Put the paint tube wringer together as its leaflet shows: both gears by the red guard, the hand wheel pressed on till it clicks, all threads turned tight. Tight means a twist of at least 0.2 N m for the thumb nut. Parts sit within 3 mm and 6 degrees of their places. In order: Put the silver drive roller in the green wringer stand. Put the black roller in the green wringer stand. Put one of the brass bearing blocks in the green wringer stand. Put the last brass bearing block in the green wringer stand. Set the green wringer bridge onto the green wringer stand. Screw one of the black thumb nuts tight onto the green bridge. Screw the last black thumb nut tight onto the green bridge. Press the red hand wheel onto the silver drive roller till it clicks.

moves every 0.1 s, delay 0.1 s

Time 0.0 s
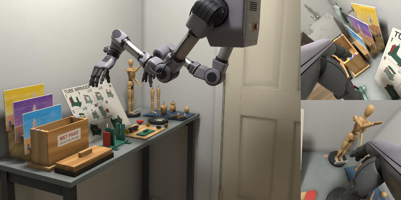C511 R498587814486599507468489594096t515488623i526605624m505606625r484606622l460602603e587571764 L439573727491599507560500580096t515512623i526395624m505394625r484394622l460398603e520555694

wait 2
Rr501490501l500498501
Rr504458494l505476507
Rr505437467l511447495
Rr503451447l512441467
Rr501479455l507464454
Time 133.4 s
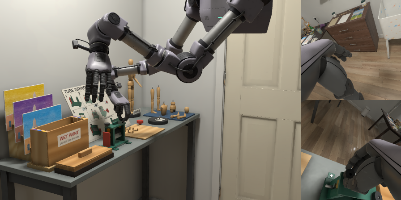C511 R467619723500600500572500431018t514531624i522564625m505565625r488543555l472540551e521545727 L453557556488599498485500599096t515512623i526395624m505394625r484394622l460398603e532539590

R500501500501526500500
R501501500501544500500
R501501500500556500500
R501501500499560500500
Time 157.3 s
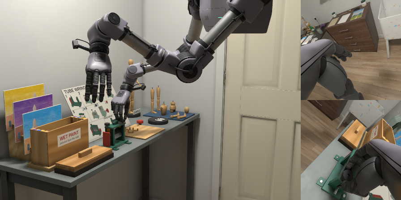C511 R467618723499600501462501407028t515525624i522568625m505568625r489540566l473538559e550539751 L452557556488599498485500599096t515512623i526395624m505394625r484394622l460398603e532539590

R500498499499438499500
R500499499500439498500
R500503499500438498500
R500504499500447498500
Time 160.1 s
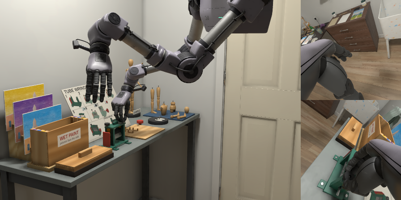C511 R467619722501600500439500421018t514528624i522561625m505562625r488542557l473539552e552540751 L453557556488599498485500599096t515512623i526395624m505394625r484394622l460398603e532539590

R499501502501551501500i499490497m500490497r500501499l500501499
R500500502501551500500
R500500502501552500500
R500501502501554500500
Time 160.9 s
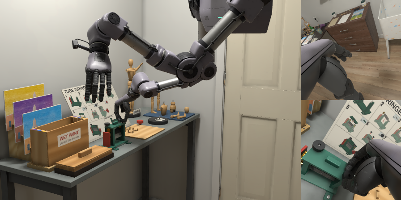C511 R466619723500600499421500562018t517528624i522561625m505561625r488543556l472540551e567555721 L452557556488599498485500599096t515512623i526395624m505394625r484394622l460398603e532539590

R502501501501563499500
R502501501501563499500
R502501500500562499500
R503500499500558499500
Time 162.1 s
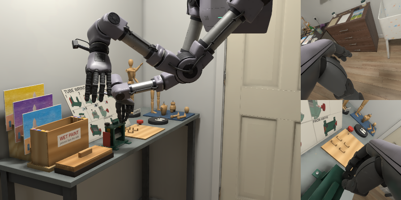C511 R466619723500600500534499594019t516527624i522562625m505562625r488543556l472540551e538557701 L452557556488599498485500599096t515512623i526395624m505394625r484394622l460398603e532539590

R501496500499439500500t499499500
R500498499500437501500t499499500i500500499m500501500
R499499499500437501500t500497500i500501500m500503500
R499499498499438501500t500497500i500502500m500504500
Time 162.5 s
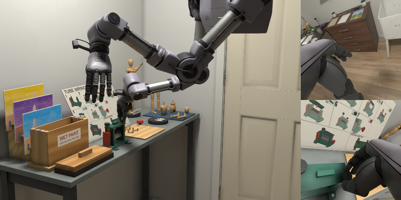C511 R467618723501600500452500588023t515525624i522564625m505563625r488543556l472540551e557559708 L453557556488599498485500599096t515512623i526395624m505394625r484394622l460398603e532539590

R500498499499438501500i500503500
R500498500499438502500
R500498499498441502500t500501500i500500499
R500498499498443501500i500500499m500501500r500499502l500499501
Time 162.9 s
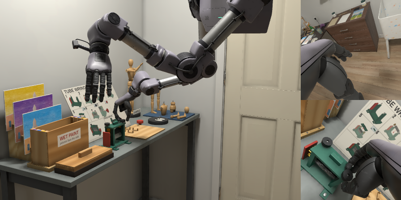C511 R467619723502600501402502520029t515523624i522567625m505567625r488543556l472540551e569553726 L453557556488599498485500599096t515512623i526395624m505394625r484394622l460398603e532539590

R500497499499447501500t500502500i500502500m500502500r500499505l500499504
R500497499499448502500r500499505l500499504
R500497500498448501500r500499504l500499504
R499497500498448501500r500499504l500499503
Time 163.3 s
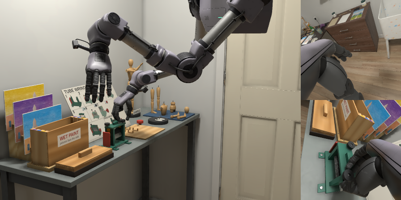C511 R467619723501600501415501447028t515525624i522568625m505568625r488542561l473539555e563544745 L453557556488599498485500599096t515512623i526395624m505394625r484394622l460398603e532539590

R498497499498447501500r500499504l500499503
R499498499499445501500l500500503
R500498499499440500500l500500502
R499498499499437500500
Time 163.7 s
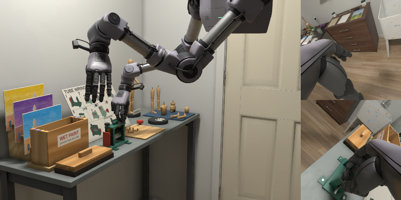C511 R467618723500600501477501403028t515525624i522568625m505568625r489540565l473538559e547539750 L453557556488599498485500599096t515512623i526395624m505394625r484394622l460398603e532539590

R499499499499438500500r500500501
R499502499499438500500
R499504498499441499500
R498502497500460499500
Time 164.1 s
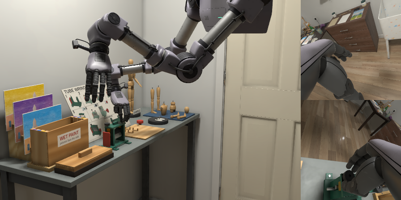C511 R467619723500600499560500420028t515525624i522568625m505569625r489540566l473538559e527544734 L453557556488599498485500599096t515512623i526395624m505394625r484394622l460398603e532539590

hold
R500500501501496500500
hold
hold
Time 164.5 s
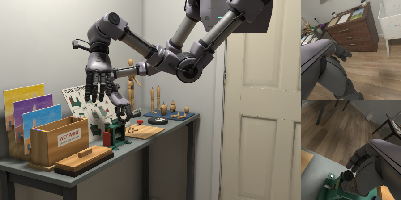C511 R467619723501600500578499437029t515525624i522568625m505569625r489540566l473538559e520545724 L453557556488599498485500599096t515512623i526395624m505394625r484394622l460398603e532539590

hold
hold
Rt500503500i500497500m500497500
Rt500505500i500496500m500495500
Ri500496500m500495500
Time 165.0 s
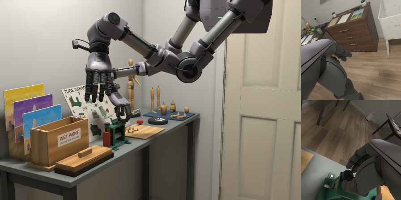C511 R467619723500600500578500437026t515526624i522567625m505567625r489540566l473538559e519545724 L453557556488599498485500599096t515512623i526395624m505394625r484394622l460398603e532539590

Rt500499500i500495500m500495500
Ri500495500m500495500
Ri500501500m500495500
Rt500502500i500499500m500499500
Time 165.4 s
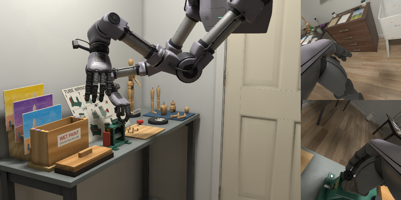C511 R467619723500600500578499437021t515525625i522563626m505561626r489540566l473538559e519545724 L453557556488599498485500599096t515512623i526395624m505394625r484394622l460398603e532539590

Rt501510498i500496499m500498498r500500499
Rt501516496i499492497m500494496r500500497l500500497
Ri499492497m500493496
R500500501500511500500m500493497r500500497
R500500501500534500500i499492498m500493498r500500497l500500498
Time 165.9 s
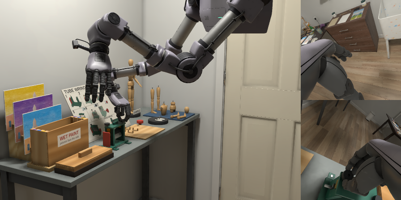C511 R467619723500600500577500436018t514528624i522562625m505560624r489540563l473538556e519545724 L453557556488599498485500599096t515512623i526395624m505394625r484394622l460398603e532539590

R500500501500552500500t502515496i499491498l500500498
R500500501500560500500t503516496m500492497r500500497l500500498
R500500501500562500500t503518495i499489497m500490496l500501498
R500501501500561501500t503519494i499488496r500501497l500501498
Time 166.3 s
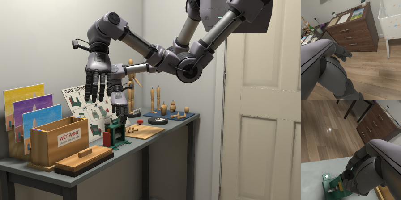C511 R467619723501600501515501401018t514529624i522563626m505560625r489541559l473538554e532544739 L453557556488599498485500599096t515512623i526395624m505394625r484394622l460398603e532539590

R501501501499560501500l500501498
R501500501499556501500r500501498l500501498
R499501502500555501500t506520494m500491496r500501499
R500502501500552500500
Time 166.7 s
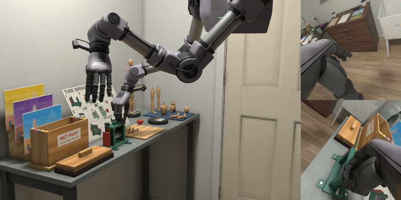C511 R466619723501600500437500422017t513529624i522562625m505560625r488542557l472539551e552540751 L453557556488599498485500599096t515512623i526395624m505394625r484394622l460398603e532539590

R501501501500552500500
R501501500501552500500
R501501500501553501500
R501501500501555501500
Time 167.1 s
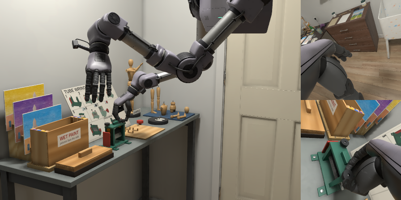C511 R466619723501600499401501484017t515529624i522562625m505560625r488542556l472540551e566546741 L452557556488599498485500599096t515512623i526395624m505394625r484394622l460398603e532539590

R501501500501558500500
R501501500502560500500
R501501500502562500500
R501500500501562499500
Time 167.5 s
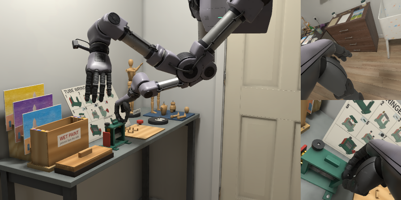C511 R467619723500600499422501563017t515529624i522562625m505560625r488542556l472540551e567555721 L453557556488599498485500599096t515512623i526395624m505394625r484394622l460398603e532539590

R500500500501560499500
R500500499501551499500
R500500499502528499500
R500500500501509499500
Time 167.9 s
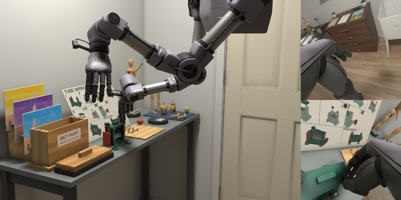C511 R467619723500600499487501599017t514528624i522562625m505560625r488542556l472540551e553559706 L452557556488599498485500599096t515512623i526395624m505394625r484394622l460398603e532539590

hold
R500500500
R500499500500499500500t502511497i499494498m500495498
R499499500500496500500t500501500i500499500m500499500
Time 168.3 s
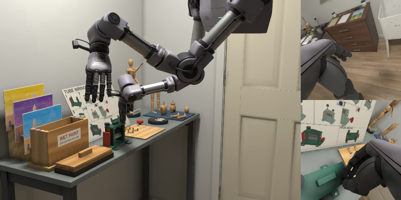C511 R467619723500600500489500599018t514528624i522562625m505560625r488542556l472540551e550559704 L453557556488599498485500599096t515512623i526395624m505394625r484394622l460398603e532539590

R499498500500485500500t500499500i500501500m500501500
R499496499500466500500
R500496499500451500500t500500499i500501500
R500497499499444501500t500499500m500501500
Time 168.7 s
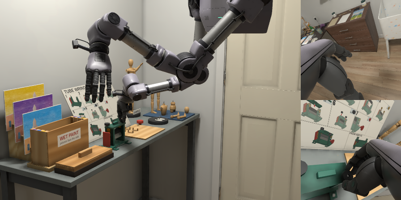C511 R467619723501600500457500591022t514526624i522565626m505562626r488542556l472540551e556559707 L453557556488599498485500599096t515512623i526395624m505394625r484394622l460398603e532539590

R499498499499443501500t500496500i500503499m500503499
R500499499499445501500m500504499
R501500500499444500500t500499500i500503500r500500501l500500501
R501500501499444500500t500501500m500503500r500499505l500499504
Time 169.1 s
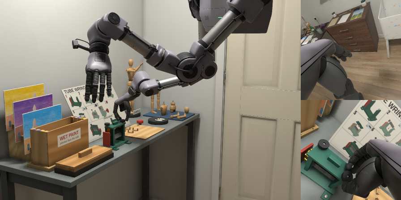C511 R466618722501600500405501531028t514523624i522567625m505565625r488542556l472540551e568554724 L453557556488599498485500599096t515512623i526395624m505394625r484394622l460398603e532539590

R500499500499446501500t501502500i500501500r500498506l501498505
R500499500498448500500r500498506l500498505
R501500500498449499500r500499504l500499504
R500500500499450499500r500500503
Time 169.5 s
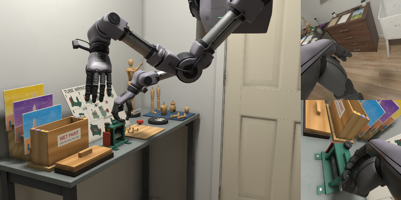C511 R467618723500600501410501456028t515525624i522568625m505568625r489540563l473537557e565545743 L453557556488599498485500599096t515512623i526395624m505394625r484394622l460398603e532539590

R501500500499448499500l500500502
R501502500498447499500
R501503500498448499500m500501501r500500501
R502503498498467499500
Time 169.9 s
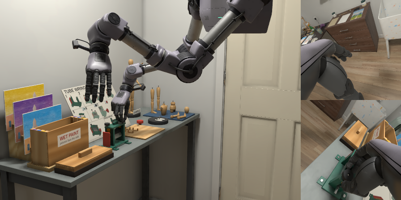C511 R467619723499600501465501406027t515525624i522568625m505565624r489540565l473537559e550539751 L452557556488599498485500599096t515512623i526395624m505394625r484394622l460398603e532539590

Rm500504502
hold
Rm500501500
Rt500501500m500497499
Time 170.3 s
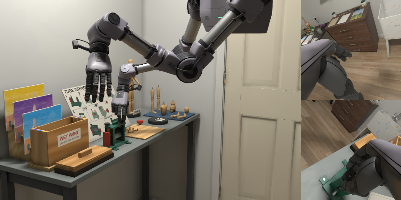C511 R468619723500600500485500401029t515525624i522568625m505569626r489540566l473537559e543541748 L453557556488599498485500599096t515512623i526395624m505394625r484394622l460398603e532539590

Rt500504500i500496500m500494499
Rt500504500
Rt500504500i500496500m500495500
Rt500499500i500496500m500501500
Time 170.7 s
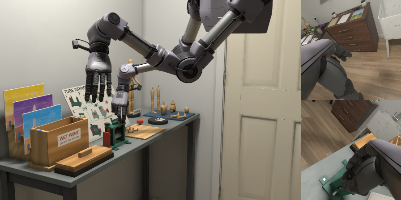C511 R468619723500600500484500401022t515528624i522565625m505564625r489540566l473537559e543541747 L453557556488599498485500599096t515512623i526395624m505394625r484394622l460398603e532539590

Ri500496500m500501500
Ri500496500
Rt500501500i500501500
Rt501513497i500495498m500494498r500500498l500500499
Rt502520494i499492497m500491496r500500497l500500497
